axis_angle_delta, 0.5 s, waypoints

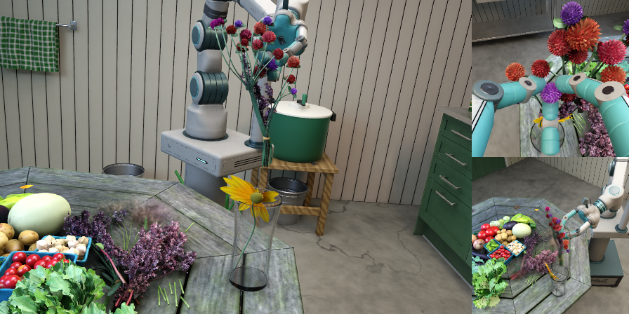R 382 580 1265, 77 49 -40, 30 -84 -45, 17, tips 0 -17 179, 15 9 179, -17 10 179. Camera 1110 1178 1365, -69 -64 -32, -70 71 10

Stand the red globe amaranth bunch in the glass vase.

position: -0.7 1.1 -16.9; rotation: -0.18 -0.94 0.29 0.9; gripper: 0.2; thumb: -0.1 0.7 -0.3; index: -0.8 -0.4 -0.4; middle: 1.1 -0.8 -0.7
